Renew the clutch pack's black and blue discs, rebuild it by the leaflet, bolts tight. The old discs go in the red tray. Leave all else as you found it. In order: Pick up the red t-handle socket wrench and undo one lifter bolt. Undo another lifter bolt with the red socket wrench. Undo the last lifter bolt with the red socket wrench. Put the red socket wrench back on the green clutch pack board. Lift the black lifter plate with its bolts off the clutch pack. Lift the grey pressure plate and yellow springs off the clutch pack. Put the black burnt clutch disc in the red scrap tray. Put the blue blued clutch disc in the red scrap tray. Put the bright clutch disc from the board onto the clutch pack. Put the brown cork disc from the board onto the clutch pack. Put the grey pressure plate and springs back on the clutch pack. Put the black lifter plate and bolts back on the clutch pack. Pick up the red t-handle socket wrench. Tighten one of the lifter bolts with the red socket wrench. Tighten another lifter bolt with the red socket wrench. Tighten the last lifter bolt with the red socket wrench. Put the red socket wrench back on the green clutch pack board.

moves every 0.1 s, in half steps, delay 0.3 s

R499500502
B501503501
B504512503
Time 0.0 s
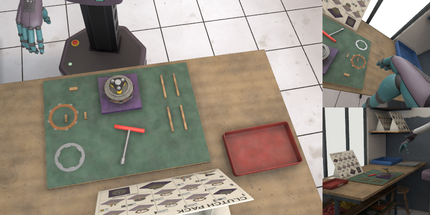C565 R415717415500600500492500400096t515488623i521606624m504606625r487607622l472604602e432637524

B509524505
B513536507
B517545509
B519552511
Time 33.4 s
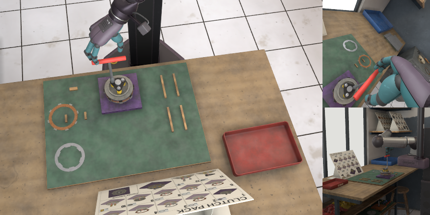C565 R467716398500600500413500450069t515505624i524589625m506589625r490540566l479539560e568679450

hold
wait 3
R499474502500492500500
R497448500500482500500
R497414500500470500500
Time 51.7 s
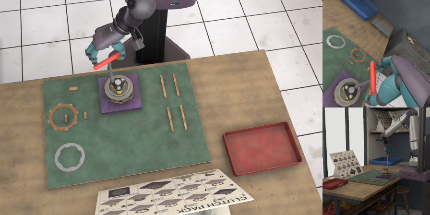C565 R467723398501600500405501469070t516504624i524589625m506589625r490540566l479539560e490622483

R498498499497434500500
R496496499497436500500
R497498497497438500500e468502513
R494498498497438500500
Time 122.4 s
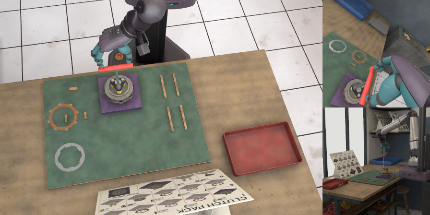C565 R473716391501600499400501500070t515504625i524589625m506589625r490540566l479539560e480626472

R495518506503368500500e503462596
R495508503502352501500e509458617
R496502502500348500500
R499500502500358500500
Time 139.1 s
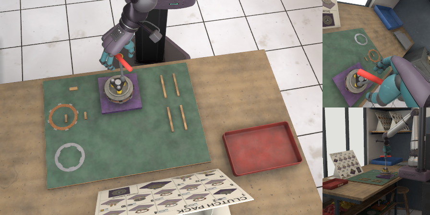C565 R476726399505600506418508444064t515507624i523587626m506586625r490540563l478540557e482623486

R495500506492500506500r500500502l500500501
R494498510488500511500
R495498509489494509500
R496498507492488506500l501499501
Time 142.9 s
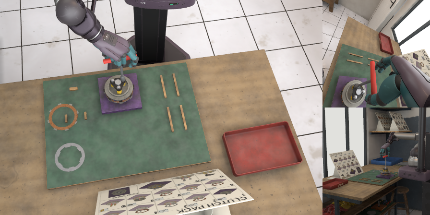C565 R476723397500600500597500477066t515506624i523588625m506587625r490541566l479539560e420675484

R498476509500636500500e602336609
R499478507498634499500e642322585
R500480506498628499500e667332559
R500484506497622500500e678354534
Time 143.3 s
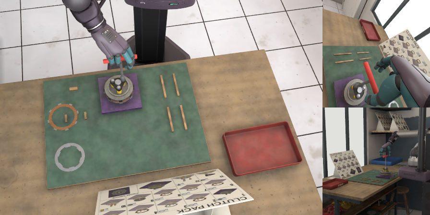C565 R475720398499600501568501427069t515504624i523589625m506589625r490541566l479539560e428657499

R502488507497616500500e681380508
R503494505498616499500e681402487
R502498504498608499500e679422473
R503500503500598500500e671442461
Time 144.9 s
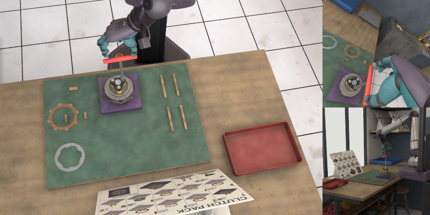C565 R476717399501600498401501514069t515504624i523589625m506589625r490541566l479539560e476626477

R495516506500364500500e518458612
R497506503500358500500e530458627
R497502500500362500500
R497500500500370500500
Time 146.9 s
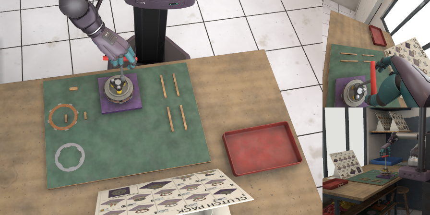C565 R476723398500600500593500463070t515504624i523589625m506589625r490541566l479539560e420673490

hold
R499490502500546500500e505468544
R497482503500594500500e522422589
R496476507500628500500e551372616
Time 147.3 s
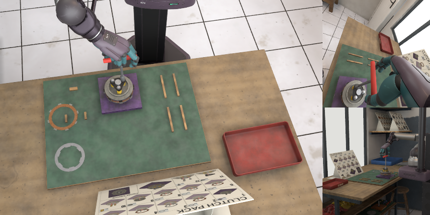C565 R476723398500600500597500477070t515504624i523589625m506589625r490541566l479539560e419677484

R498476509500638500500e592336611
R499478507498634499500
R500482506498628499500e659324563
R500484506497620500500e668348536
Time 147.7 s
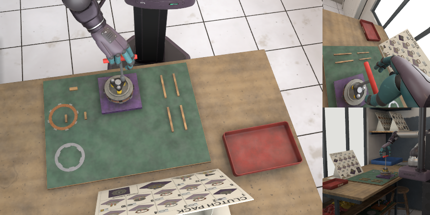C565 R475720398499600501575501434070t515504624i523589625m506589625r490541566l479539560e422668494

R502490507497616500500e666376511
R503494505498616499500e665398490
R502498504498610499500e674414473
R502498504500600500500
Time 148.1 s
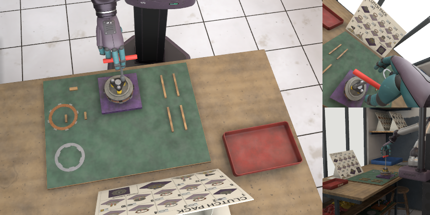C565 R475717399500600501513501401070t515504624i523589625m506589625r490541566l479539560e445639506

R500500503499590502500
R503496503499586502500
R503494503499586502500
R502494504499590502500e485506440
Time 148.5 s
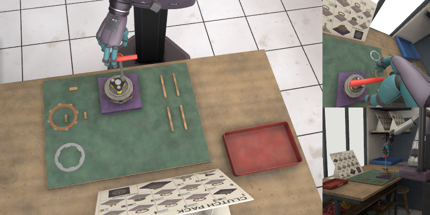C565 R475717400501600501449501414070t515504624i523589625m506589625r490541566l479539560e479622501

R500496503499594502500
R500500503500608500500
R502500501500624500500e439540373
R504508501502640501500
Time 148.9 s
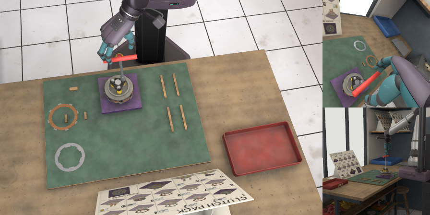C565 R476717400501600500414501449070t515504624i523589625m506589625r490541566l479539560e483622492

R504518501503644500500e457560355
R503530503504582501500e473542404
R500538503503490503500e487512481
R498532506502412501500e501480555
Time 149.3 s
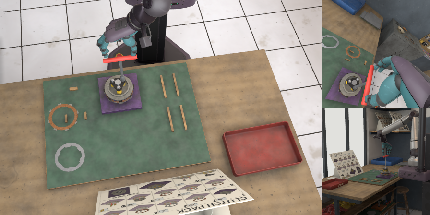C565 R476717400501600498400501510070t515504624i523589625m506589625r490541566l479539560e476626478

R495518506500370500500e513460605
R496506505500358500500e528456625
R496502502500358500500
R497502500499364502500
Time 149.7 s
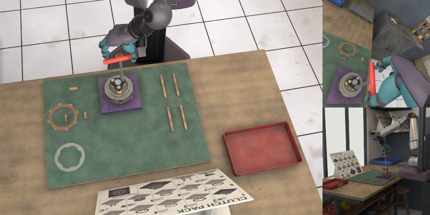C565 R476722400500600500400501507070t515504624i523589625m506589625r490541566l479539560e473629470

R497500500499370502500
R498500499499376502500e471504578
R497498497497382500500
R495496496496384499500e336564556
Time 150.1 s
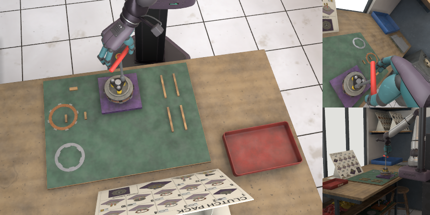C565 R476723400501600501424501435070t515504624i523589625m506589625r490541566l479539560e478623490

R494494495496386499500e314592548
R495494496496388499500e318612530
R498496496496388499500e328630509
R501498496498384499500
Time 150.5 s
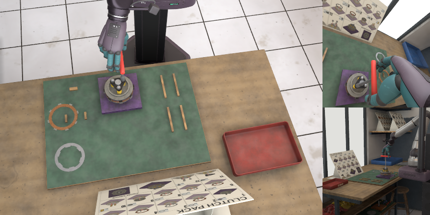C565 R476723399500600502481502402070t515504624i523589625m506589625r490541566l479539560e466626501

R503498497498378499500
R504500495498370499500
R504500498498362499500
R505500497498366499500
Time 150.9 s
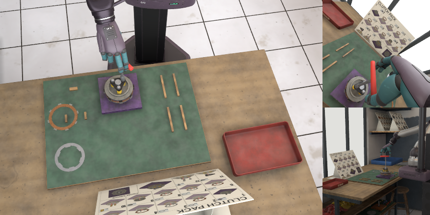C565 R475723398500600501543501410070t515504624i523589625m506589625r490541566l479539560e438646504

R506500500498402499500
hold
R503500503500478500500
hold
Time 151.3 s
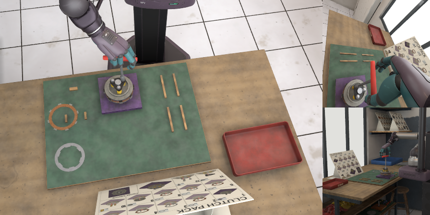C565 R476723398500600500593500462070t515504624i523589625m506589625r490541566l479539560e420673490

hold
hold
R500498503502508501500
R499490504502548501500e505466546
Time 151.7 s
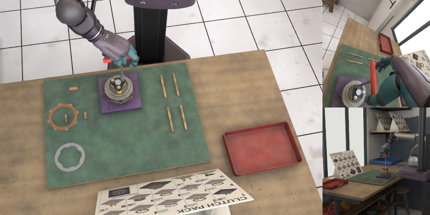C565 R476723398501600500597499477070t515504624i523589625m506589625r490541566l479539560e419678483

R496482505502594501500e521422590
R498476506499626502500
R498476506497636500500
R500478506498632499500
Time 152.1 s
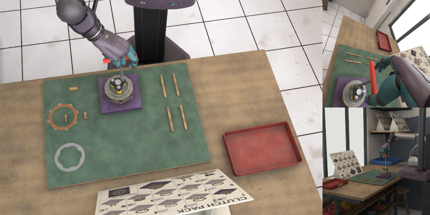C565 R476722397500600501594500465070t515504624i523589625m506589625r490541566l479539560e419677485

R500480506498626499500e656326563
R499484507498620499500e662352537
R502488507497612500500e660380514
R503494505497608500500e681390493
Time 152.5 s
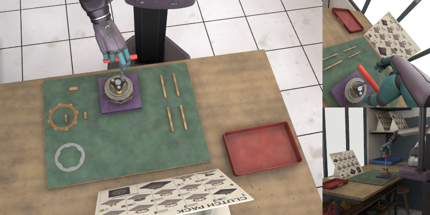C565 R475718398500600501545501411070t515504624i523589625m506589625r490541566l479539560e431653502

R502498504497602500500
R502500504500594500500
R502500504500586500500
R502498504500580500500
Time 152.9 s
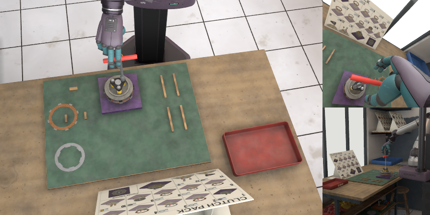C565 R475717399500600501483501401070t515504624i523589625m506589625r490541566l479539560e458631506

R500494503499580502500
R500494503499586502500e481506448
R500496503499596502500
R500498503500608500500
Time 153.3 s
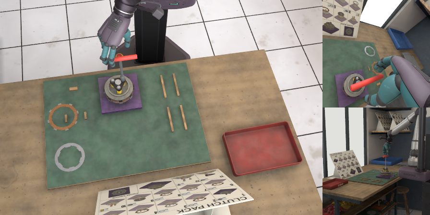C565 R476717400501600501439501421070t515504624i523589625m506589625r490541566l479539560e486620500

R502500501500624500500e429538376
R504506501502638501500
R506516500503648503500e450560348
R506528502503608503500e467552384
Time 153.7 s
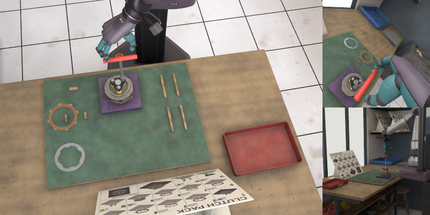C565 R476716400501600499406501465070t515504624i523589625m506589625r490541566l479539560e482622490

R502536504503520503500e482522456
R498534506502432501500e496488536
R495520506500378500500e512464594
R495510503500358500500e525456623
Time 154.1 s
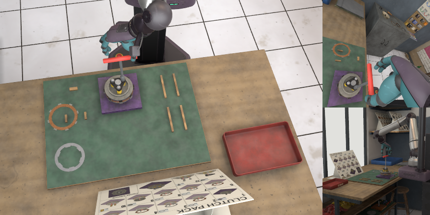C565 R477719399500600499406501534070t515504624i523589625m506589625r490541566l479539560e474630469

R496504502502358501500e538460629
R496502502502362501500e560464621
R497500500499370502500
R497500500499378502500
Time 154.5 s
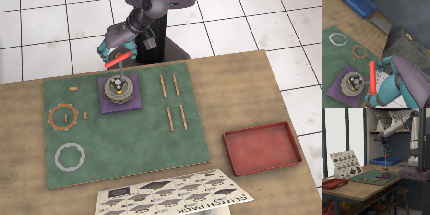C565 R476722399501600499404501473070t515504624i523589625m506589625r490541566l479539560e474626479

R497500497497384500500e440512562
R495496496497386500500e364542553
R494494495496386499500e315572549
R494492495496386499500e303600539
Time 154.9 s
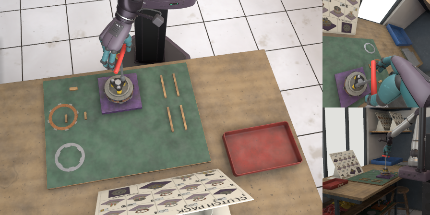C565 R476723400500600502445502416070t515504624i523589625m506589625r490541566l479539560e482622496

R497494495496386499500e313620521
R501496496497382497500e322640497
R503498497497378497500
R504500495498372499500
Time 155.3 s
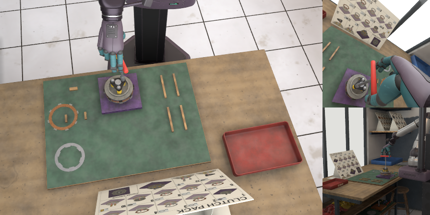C565 R475723399500600501506501400070t515504624i523589625m506589625r490541566l479539560e458630503

R504500495498364499500
R505500497498360499500
R506500500498388499500
hold
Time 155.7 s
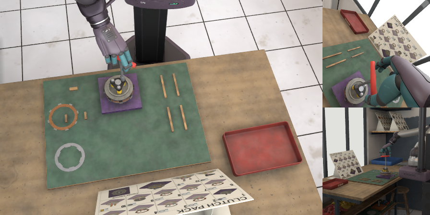C565 R475722398500600500568501426070t515504624i523589625m506589625r490541566l479539560e430655501

R503500503500472500500
hold
hold
hold
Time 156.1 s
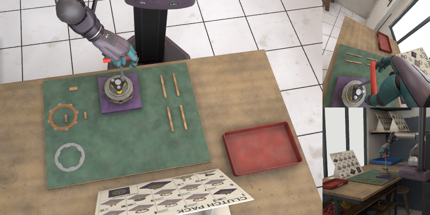C565 R476723397501600500597499476070t515504624i523589625m506589625r490541566l479539560e420674485

R500490503502546501500e507468545
R497482503502594501500e528420588
R496476507500628500500e560370615
R498476509498638499500e602334612
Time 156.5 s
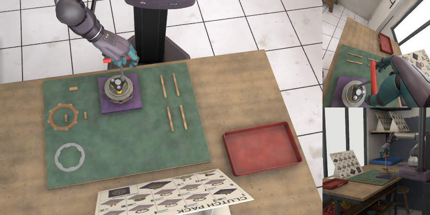C565 R476723397501600500597499476070t515504624i523589625m506589625r490541566l479539560e420674484

R499478507498634499500e645318588
R500480506498628499500e671330560
R500484506499620502500e679354533
R500490506499614502500e677382510
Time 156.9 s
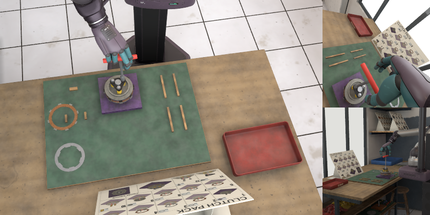C565 R475719398500600501561501421070t515504624i523589625m506589625r490541566l479539560e428657499

R500494506497610500500e684402490
R502498504498604499500
R502498504498592499500
R502500504500582500500e657462462
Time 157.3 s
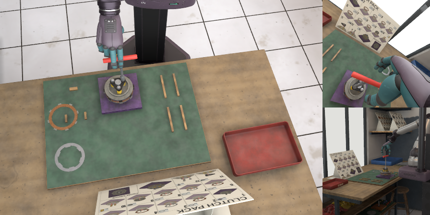C565 R475717399500600501490501401070t515504624i523589625m506589625r490541566l479539560e462628506

R502498504499574502500
R500496503499574502500
R500494503499584502500
R500496503500596500500
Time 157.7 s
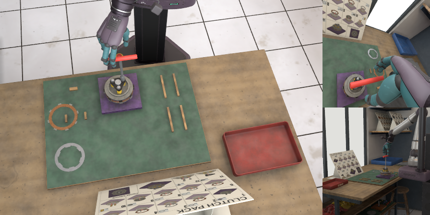C565 R475717400501600501448501415070t515504624i523589625m506589625r490541566l479539560e485621502

R500500503500608500500e419526403
R502500501500624500500
R504506501502638501500e432548357
R504514501503646503500
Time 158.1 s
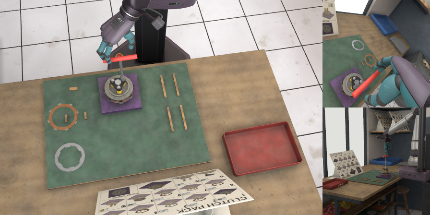C565 R476716400501600500414501448070t515504624i523589625m506589625r490541566l479539560e486621495

R506526502503614503500
R502536504503528503500e481524451
R499534504502442501500e494494526
R495522506500382500500e506468589
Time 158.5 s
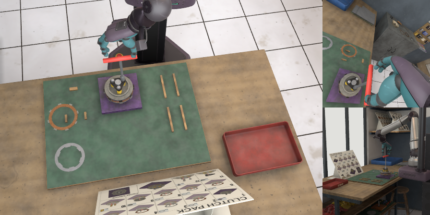C565 R476717399501600499402501521070t515504624i523589625m506589625r490541566l479539560e475627475

R496510505500360500500e525458620
R496504502502358501500e540458627
R496502502502362501500
R497500500499370502500e567472601
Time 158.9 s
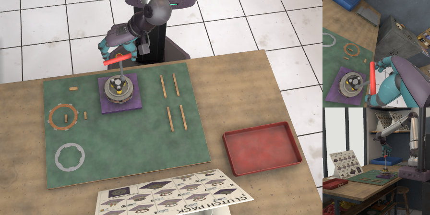C565 R476722400501600499400501495070t515504624i523589625m506589625r490541566l479539560e474628473

R497500500499378502500
R498500499497382500500e457508563
R495498496497386500500e373538555
R494494495496386499500e317568550
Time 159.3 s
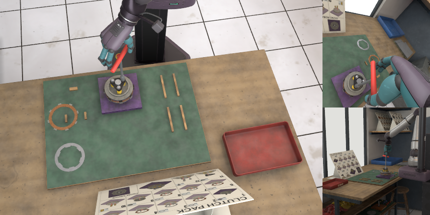C565 R476723400501600501431502428070t515504624i523589625m506589625r490541566l479539560e481622492

R494492495494386498500e301596542
R497492495496386499500e308616524
R500496494497384497500e320636500
R501498496498378499500
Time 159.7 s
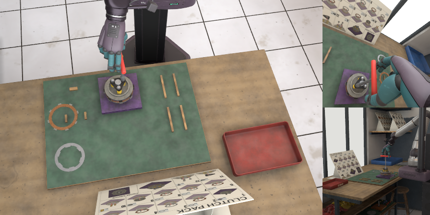C565 R475723399500600502489502401070t515504624i523589625m506589625r490541566l479539560e467626501

R503500497498372499500
R504500498498364499500
R505500497498360499500
R504500498498386499500
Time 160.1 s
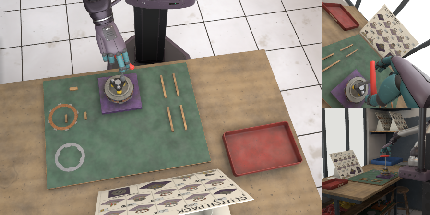C565 R475722398500600501559501420070t515504624i523589625m506589625r490541566l479539560e431653501

R504500498498428499500
R503500503500468500500
hold
hold
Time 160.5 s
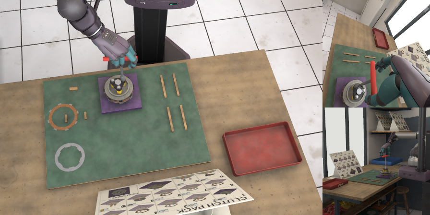C565 R476722397500600500595500469070t515504624i523589625m506589625r490541566l479539560e421671488

hold
R499490502502548501500e508466546
R497482503502594501500e529418590
R496476507500628500500e561370617
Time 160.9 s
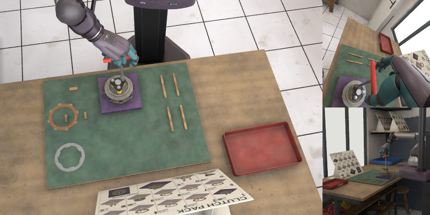C565 R476723398500600500597500477070t515504624i523589625m506589625r490541566l479539560e421674484

R498476509498638499500e605334611
R499478507497636500500e644322587
R500480506497630500500e664336559
R500484506497624500500e675360534
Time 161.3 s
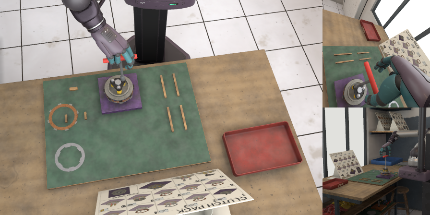C565 R475719398500600501568501427070t515504624i523589625m506589625r490541566l479539560e428657499

R500490506498620499500e678384509
R502494507498618499500e683402487
R503498505498608499500
R503500503499594502500e677442463
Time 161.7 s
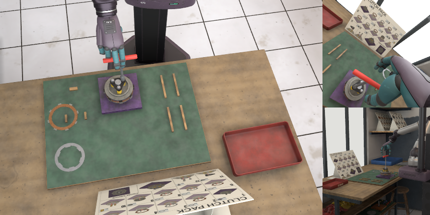C565 R475717399500600501503501400070t515504624i523589625m506589625r490541566l479539560e455632507

R502500501499582502500
R500498503499576502500
R500494503497580500500e522496458
R502494504498588499500
